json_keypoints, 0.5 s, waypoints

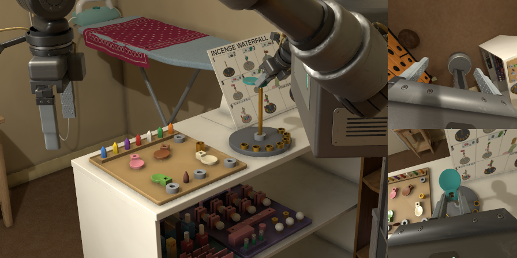R 148 -735 1001, 46 -51 -73, -75 -66 -1, 26. L 547 285 1301, 0 0 -100, 0 -100 0, 110. Camera 310 1188 1688, 3 -91 -40, -100 -2 -3
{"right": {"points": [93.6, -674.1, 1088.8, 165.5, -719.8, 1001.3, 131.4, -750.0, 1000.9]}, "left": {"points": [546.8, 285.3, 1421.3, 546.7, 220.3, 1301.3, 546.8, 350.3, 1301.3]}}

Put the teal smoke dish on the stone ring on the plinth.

{"right": {"points": [95.2, -673.8, 986.8, 157.3, -728.3, 899.1, 141.7, -742.1, 899.1]}, "left": {"points": [547.6, 285.4, 1420.9, 547.5, 220.4, 1300.9, 547.4, 350.4, 1300.9]}}
